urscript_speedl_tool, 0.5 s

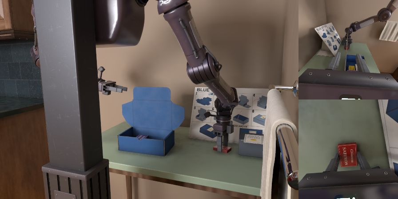R 333 429 1095, 0 100 0, 67 0 74, 49. L -147 167 1285, 91 18 -37, -37 0 -93, 44. Base. Camera 1226, -1 17 99, 100 3 0

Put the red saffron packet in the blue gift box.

speedl(in_tool([0.012, -0.015, -0.092, 0.00, 0.00, 0.03]), a=5) # right
rq_move(147) # right
speedl(in_tool([0.000, 0.000, 0.001, 0.00, 0.00, 0.00]), a=5) # left
rq_move(153) # left
set_base([0.000, 0.000, 0.000])
